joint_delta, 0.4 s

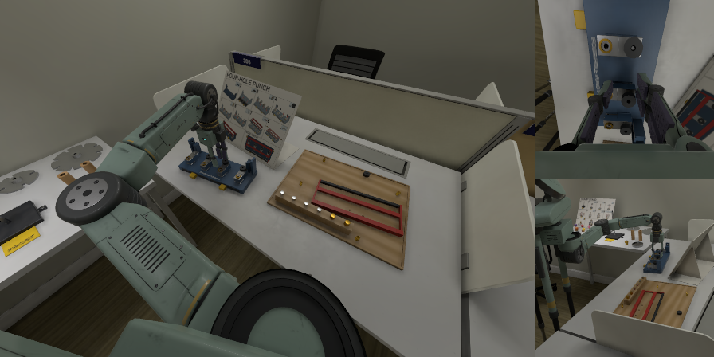R joints -75 95 83 84 -95 -98 91, 706 312 75, -1 0 -100, 98 -18 -1, 38. Torso joints 565. Base. Head 12 48. Camera 233 17 543, 65 14 -74, 21 -98 0

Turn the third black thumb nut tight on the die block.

R496506502573487509431500 B500500500
